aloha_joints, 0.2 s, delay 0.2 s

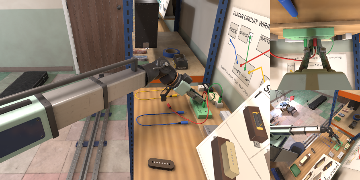R joints 68 87 136 147 -42 -53 -122, 260 -857 56, -28 -73 -62, 94 -35 0, 11. Torso joints 642. Base. Camera -258 -369 510, 79 -30 -53, -36 -93 -1
[1.194, 1.525, 0.136, 0.147, -0.726, -0.916, -2.133, 0.11, 0.642, 0.000, 0.000, 0.000]

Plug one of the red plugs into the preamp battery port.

[1.194, 1.526, 0.135, 0.146, -0.732, -0.914, -2.129, 0.26, 0.642, 0.000, 0.000, 0.000]
